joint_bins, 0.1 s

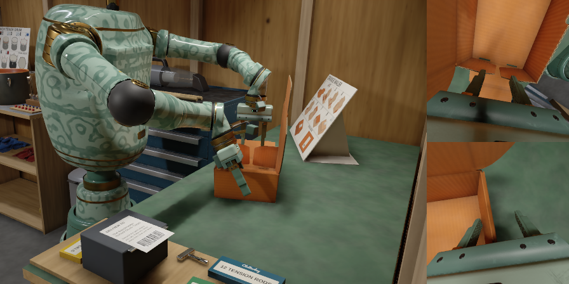R joints 78 38 -97 108 64 -93 101, 526 -184 43, 51 -14 -85, 7 -98 21, 73. L joints 89 22 -95 87 113 -98 10, 505 83 92, 0 -1 -100, -100 -8 0, 53. Torso joints 327. Base. Camera 637 -1109 450, -21 93 -29, 97 23 3

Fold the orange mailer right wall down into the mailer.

127 127 128 126 126 130 127 157 128 128 128 128 128 128 128 122 128 128 128 128
